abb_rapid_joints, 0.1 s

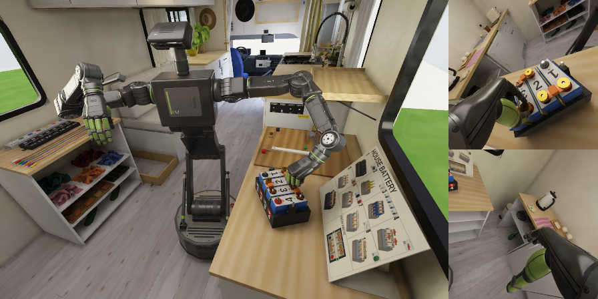R joints 86 63 -46 129 -92 95 -139, 380 -210 382, 0 -1 -100, 92 39 0, 96, tips 15 -12 123, 21 106 124, 4 106 125, -13 107 122, -28 104 102. L joints -54 104 24 75 148 -68 -104, 388 485 134, -1 0 -100, -22 98 0, 8, tips 12 -31 124, 17 -63 126, 7 -45 71, -10 -41 64, -21 -41 58. Torso joints 458. Base. Camera 1005 282 726, -82 -10 -56, -7 100 -7
T_ROB_R: MoveAbsJ [85.8,62.6,-46.4,129.1,-91.7,95.1,-139.1], vmax, fine, tool0;
T_ROB_R: g_MoveTo 96.0;
T_ROB_R: Set_thumb [15.0,-12.1,123.1];
T_ROB_R: Set_index [21.1,105.7,124.2];
T_ROB_R: Set_middle [4.0,106.3,125.3];
T_ROB_R: Set_ring [-12.5,106.7,121.6];
T_ROB_R: Set_little [-28.1,104.4,102.2];
T_ROB_L: MoveAbsJ [-53.6,104.4,24.4,74.6,148.1,-68.3,-104.4], vmax, fine, tool0;
T_ROB_L: g_MoveTo 8.1;
T_ROB_L: Set_thumb [12.4,-31.0,124.4];
T_ROB_L: Set_index [16.7,-63.4,125.7];
T_ROB_L: Set_middle [6.9,-44.7,71.1];
T_ROB_L: Set_ring [-9.6,-41.3,63.5];
T_ROB_L: Set_little [-21.2,-40.6,57.8];
Set_torso [457.6];
Set_base [0.0,0.0,0.0];

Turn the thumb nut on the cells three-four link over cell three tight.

T_ROB_R: MoveAbsJ [85.8,62.6,-46.4,129.0,-91.7,95.1,-139.1], vmax, fine, tool0;
T_ROB_R: Set_thumb [14.9,-12.0,123.1];
T_ROB_L: MoveAbsJ [-53.7,104.6,24.4,74.5,148.2,-68.2,-104.5], vmax, fine, tool0;
T_ROB_L: g_MoveTo 0.4;
T_ROB_L: Set_thumb [11.0,-48.5,120.4];
T_ROB_L: Set_index [20.0,-47.0,120.6];
T_ROB_L: Set_middle [6.8,-44.8,70.5];
T_ROB_L: Set_little [-20.9,-40.6,57.4];
Set_base [-0.1,0.0,0.0];
